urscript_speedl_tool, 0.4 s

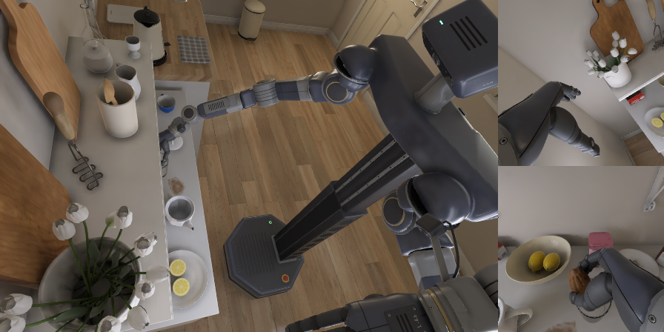R -139 964 589, -2 77 -64, -100 -2 1, 35, tips 15 19 124, 24 68 126, 6 71 125, -10 43 56, -22 42 51. L 224 425 17, -25 97 -6, 94 26 22, 96, tips 15 12 123, 21 -106 124, 4 -106 125, -13 -107 122, -28 -104 102. Camera 1930, 21 82 53, 97 -25 0

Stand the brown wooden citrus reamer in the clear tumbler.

speedl(in_tool([0.002, 0.001, -0.003, 0.00, 0.00, 0.00]), a=5) # right
rq_move(159) # right
set_thumb([-0.002, -0.033, 0.005]) # right
set_index([0.003, 0.019, 0.003]) # right
set_middle([0.000, 0.018, 0.005]) # right
set_ring([0.000, 0.000, 0.000]) # right
set_little([0.000, 0.000, 0.000]) # right
speedl(in_tool([0.000, 0.000, 0.000, 0.00, 0.00, 0.00]), a=5) # left
rq_move(0) # left
set_thumb([0.000, 0.000, 0.000]) # left
set_index([0.000, 0.000, 0.000]) # left
set_middle([0.000, 0.000, 0.000]) # left
set_ring([0.000, 0.000, 0.000]) # left
set_little([0.000, 0.000, 0.000]) # left
